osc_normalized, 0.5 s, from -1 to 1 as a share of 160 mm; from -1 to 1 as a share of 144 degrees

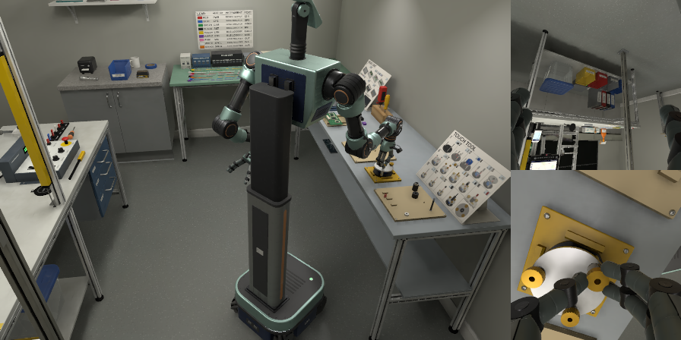R 515 -255 942, -2 0 -100, -98 21 2, 11, tips 0 -15 145, 12 13 146, -12 13 146. L -27 299 882, -76 10 -65, -14 -99 0, 126, tips 0 75 145, 12 -74 147, -12 -74 147. Base. Camera -1138 -912 1964, 60 59 -54, 69 -72 -1

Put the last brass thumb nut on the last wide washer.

[0.018, -0.001, -0.024, 0.004, 0.009, 0.000, 1.00, 0.000, 0.000, 0.000, 0.000, 0.000, 0.000, 0.000, 0.000, 0.000, 0.000, 0.000, 0.000, 0.000, 0.000, 0.000, -1.00, 0.000, 0.000, 0.000, 0.000, 0.000, 0.000, 0.000, 0.000, 0.000, 0.000, 0.000, 0.000]
